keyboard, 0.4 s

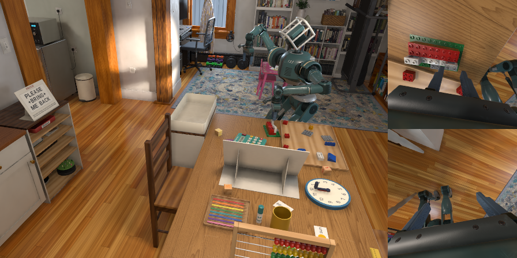R 480 714 2477, 0 100 0, -34 0 94, 110. L 590 938 1838, 2 100 4, 7 -4 100, 39. Base. Camera 1768, 1 49 87, 100 -1 0

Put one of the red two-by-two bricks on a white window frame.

L> d58 r8 w31 k1 e14 j1 z7
